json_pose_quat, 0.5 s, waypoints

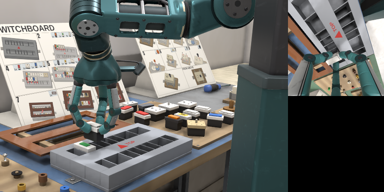R 136 337 77, 0 0 -100, -96 27 0, 22, tips 0 -20 152, 16 9 151, -17 10 152. Base. Camera -674 336 340, 97 -11 -23, -11 -99 4
{"arm": {"position": [0.136, 0.337, 0.077], "rotation": [0.001, -0.604, 0.797, 0.000], "gripper": 0.022, "thumb": [0.000, -0.020, 0.152], "index": [0.016, 0.009, 0.151], "middle": [-0.017, 0.010, 0.152]}, "base": [0.000, 0.000, 0.000]}

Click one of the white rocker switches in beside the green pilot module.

{"arm": {"position": [0.137, 0.337, 0.072], "rotation": [0.007, -0.605, 0.797, -0.003], "gripper": 0.008, "thumb": [0.000, -0.008, 0.146], "index": [0.003, 0.001, 0.145], "middle": [-0.003, -0.001, 0.144]}}
